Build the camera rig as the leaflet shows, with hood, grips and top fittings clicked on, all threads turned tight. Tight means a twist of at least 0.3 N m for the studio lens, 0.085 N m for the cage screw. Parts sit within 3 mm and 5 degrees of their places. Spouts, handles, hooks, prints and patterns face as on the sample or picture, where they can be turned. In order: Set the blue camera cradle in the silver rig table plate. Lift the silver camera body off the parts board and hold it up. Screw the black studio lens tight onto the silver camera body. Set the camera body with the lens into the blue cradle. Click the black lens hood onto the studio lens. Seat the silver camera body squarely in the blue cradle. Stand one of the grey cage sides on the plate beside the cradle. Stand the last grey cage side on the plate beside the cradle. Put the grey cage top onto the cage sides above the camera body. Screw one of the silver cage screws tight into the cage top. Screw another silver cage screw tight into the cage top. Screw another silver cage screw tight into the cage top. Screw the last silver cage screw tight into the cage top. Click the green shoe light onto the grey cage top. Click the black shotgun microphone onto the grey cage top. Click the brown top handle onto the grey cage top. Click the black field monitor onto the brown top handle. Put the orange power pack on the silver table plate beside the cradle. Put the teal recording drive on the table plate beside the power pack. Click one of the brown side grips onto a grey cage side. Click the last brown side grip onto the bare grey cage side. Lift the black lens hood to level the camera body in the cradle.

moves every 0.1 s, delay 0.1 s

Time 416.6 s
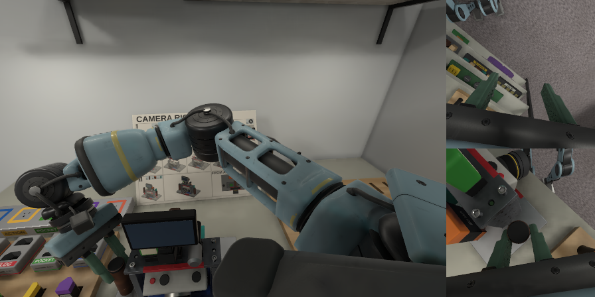C529 R449602307546586480459501409029e495539343 L417559199500600500419500442070e416524125 E440529

R500511502
R501514502
R501515502
R500501502
hold
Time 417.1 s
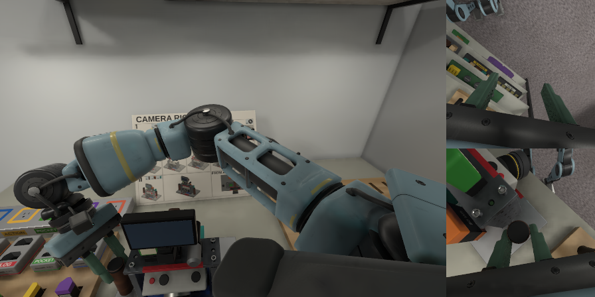C529 R448603307547586480459501409029e494540343 L416559199500600500419500442070e416524125 E440529

hold
hold
hold
hold
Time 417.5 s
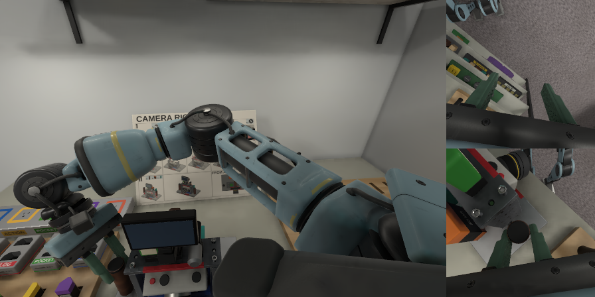C529 R449602306547586480459501409029e495539343 L417559199500600500419500442070e416523124 E440529

R500500501500500500500
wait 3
R500500501500500500525
hold
hold
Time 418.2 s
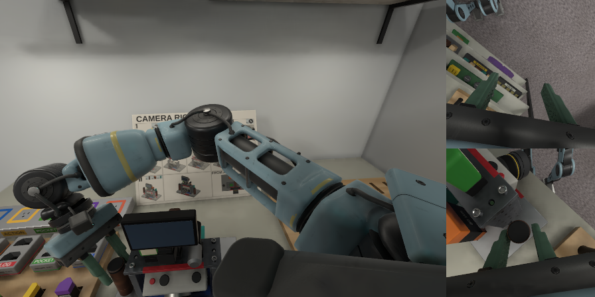C529 R449602307547586480459501409043e495539342 L417559199500600500419500442070e416523124 E440529

hold
R500496500
R501486501499500501500
R501472502
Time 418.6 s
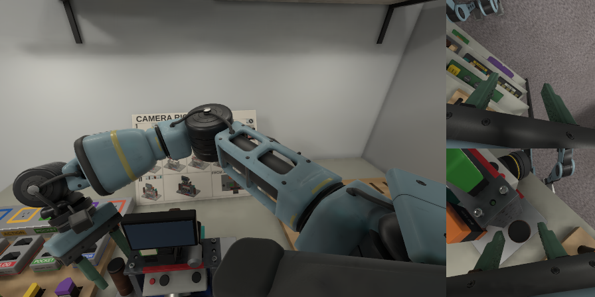C529 R449601307547586480459501409054e495539342 L417559199500600500419500442070e416523124 E440529

R502459502
R505451503500499501526e509475501
R514449510501498503500e519472506
R525455519502497505500e532476513
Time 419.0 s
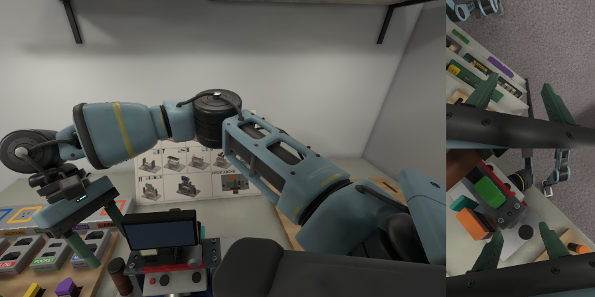C529 R450583308545587480460500409065e498532343 L417559199500600500419500442070e416524124 E440529

R537468528502496507500e548485521
R543478534503495509500e556493523
R544484537504493511500e561498521
R542487540504492513500e563503517
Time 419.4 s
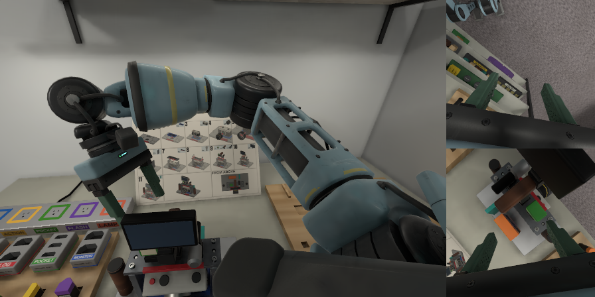C529 R464571319537592484465498407080e517524351 L417559199500600500419500442070e416523124 E440529

R539489543504492514500e565509513
R533494546505491516500e563516509
R522502548506489519500e557521505
R511512542506490517500e544519501
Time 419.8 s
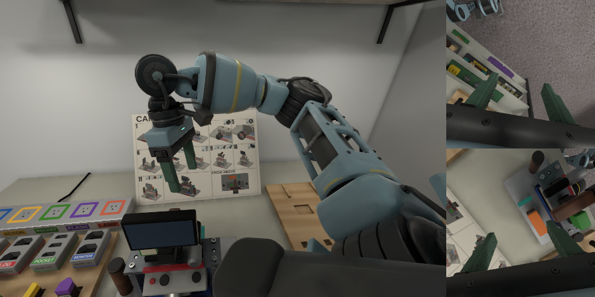C529 R481566340514599494479497402080e545528358 L417559199500600500419500442070e416524124 E440529

R503523527504493511500
R499527512502497505500
R498524504
R499517501
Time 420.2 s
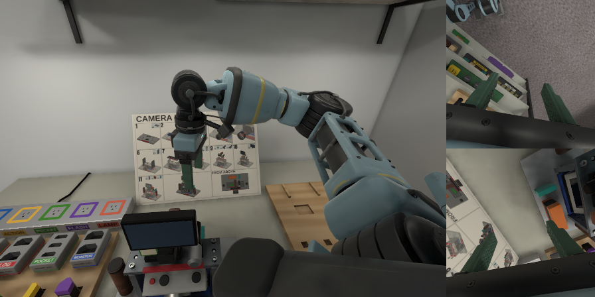C529 R483576350500600499489499401080e558536358 L417559199500600500419500442070e416523124 E440529

R500508500
hold
hold
hold
B495501493
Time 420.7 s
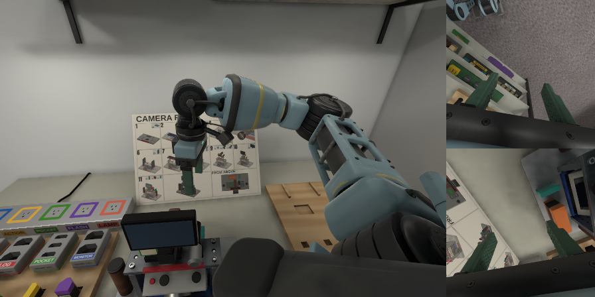C529 R483579350500600499488499401080e559537358 L417559199500600500419500442070e416523124 E440529

B483502478
B470505460
B459507446
R503499498 B452509437
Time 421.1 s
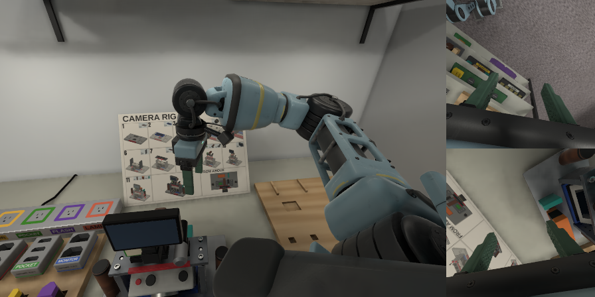C529 R483579349500600499488499401080e560537358 L417559199500600499419500442070e417523124 E440529

B450509436
R499500499 B453509439
B461507448
B472505462
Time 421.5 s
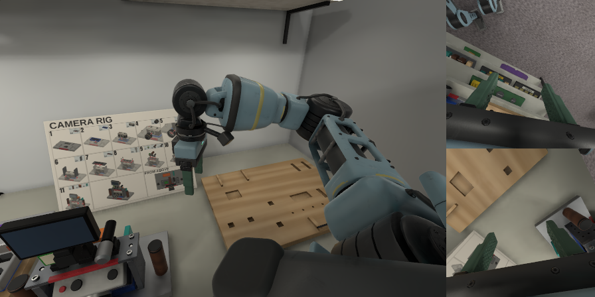C529 R483579350499600499488499401080e558537358 L416559199500600500419500442070e416523124 E440529

B486502480
hold
hold
hold
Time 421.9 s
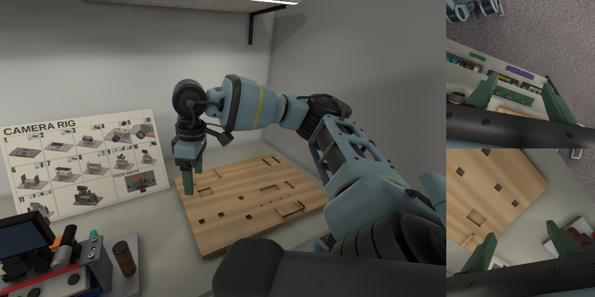C529 R482579350499600499489499401080e558537359 L416559199500600500419500442070e416524125 E440529

hold
hold
hold
hold
